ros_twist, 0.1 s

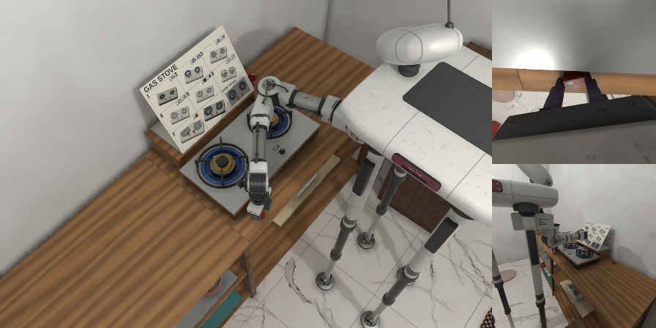R 364 384 822, 0 -1 -100, 35 -93 0, 37. Base. Camera -152 835 2263, 42 -33 -85, -69 -72 -6

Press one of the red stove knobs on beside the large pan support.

twist: {linear: {x: 0.000, y: -0.001, z: 0.028}, angular: {x: 0.00, y: 0.00, z: 0.00}}
gripper: {position: 0.000}
cmd_vel: {linear: {x: 0.000, y: 0.000}, angular: {z: 0.00}}
